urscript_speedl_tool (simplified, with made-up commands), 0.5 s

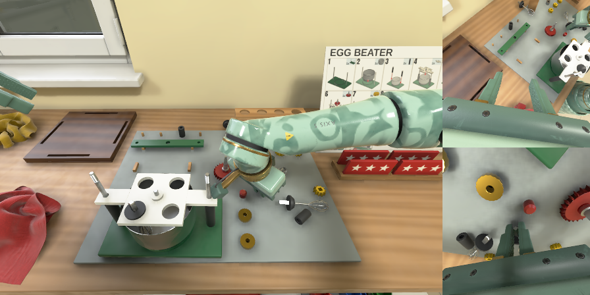R 95 410 304, 26 93 25, -70 0 71, 10. L -366 191 348, 53 79 30, 48 0 -87, 50. Base. Head 0 42. Camera 1280, 0 67 74, 100 0 0

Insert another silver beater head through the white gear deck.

right: speedl(in_tool([-0.019, -0.019, -0.087, 0.00, 0.14, -0.05]), a=5)
right: rq_move(255)
left: speedl(in_tool([0.000, 0.000, 0.000, 0.00, 0.00, 0.00]), a=5)
left: rq_move(140)
set_base([0.000, 0.000, 0.000])
set_head([0.00, 0.00])
